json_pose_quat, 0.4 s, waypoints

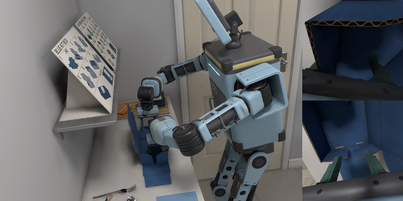R 433 -121 954, 4 0 -100, 100 1 4, 57. L 401 10 887, 1 -35 -94, 100 0 1, 83. Base. Camera 456 1231 1759, -4 -90 -43, -99 9 -11
{"right": {"position": [0.433, -0.121, 0.954], "rotation": [0.015, 0.702, 0.712, 0.013], "gripper": 0.057}, "left": {"position": [0.401, 0.010, 0.887], "rotation": [0.131, 0.697, 0.694, -0.122], "gripper": 0.083}, "base": [0.000, 0.000, 0.000]}

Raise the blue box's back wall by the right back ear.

{"right": {"position": [0.427, -0.121, 0.939], "rotation": [0.001, 0.702, 0.712, 0.001]}, "left": {"position": [0.400, 0.011, 0.874], "rotation": [0.111, 0.696, 0.697, -0.136], "gripper": 0.084}}
